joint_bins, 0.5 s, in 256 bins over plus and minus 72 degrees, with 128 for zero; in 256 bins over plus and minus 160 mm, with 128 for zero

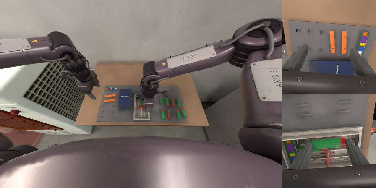R joints 103 17 -119 109 -62 6 90, 385 -42 70, -4 0 -100, -100 -1 4, 63. L joints 122 56 -128 115 -73 12 54, 434 270 158, 0 0 -100, 100 -2 0, 80. Torso joints 810. Base. Head 0 58. Camera 126 1 626, 53 0 -85, 0 -100 0

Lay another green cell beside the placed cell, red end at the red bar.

123 112 129 101 127 139 122 134 128 128 128 128 128 128 128 186 128 128 128 128 128 128
